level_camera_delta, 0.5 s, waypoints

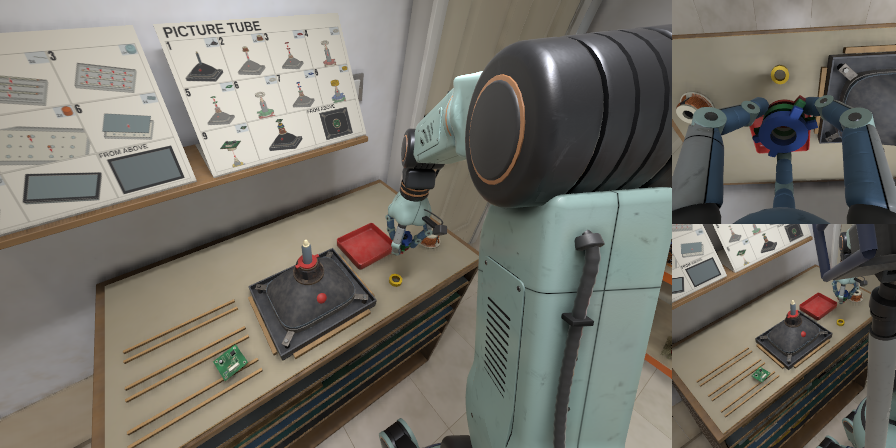R 164 492 478, -1 100 -1, -100 -1 1, 40, tips 0 -27 147, 24 14 147, -25 15 146. Base. Camera 662, 0 67 74, 100 0 0

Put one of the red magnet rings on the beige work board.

R507600501500500499485t500505498i495496498m504498499 B500500500
